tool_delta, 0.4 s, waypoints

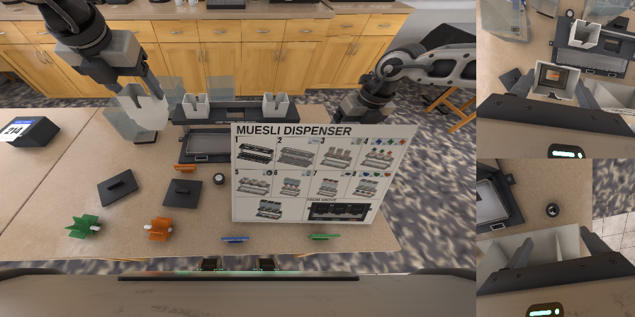R 330 359 348, 0 100 0, 100 0 2, 92. L -220 204 328, 1 94 34, 100 0 -4, 75. Base. Head 0 54. Camera 1290, 0 81 58, 100 0 0

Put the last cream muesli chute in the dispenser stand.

R500500500 L529589497500500498489 B500500500
